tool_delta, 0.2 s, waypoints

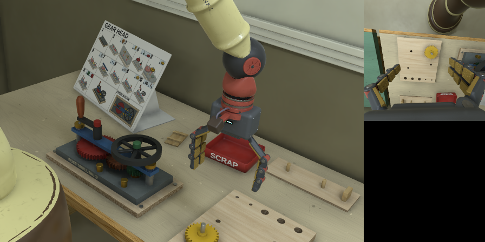R 142 586 818, 0 100 0, -84 0 54, 132. Base. Camera 823, 4 48 87, 100 -8 0

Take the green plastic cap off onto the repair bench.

R500501499500500500500 B557501500
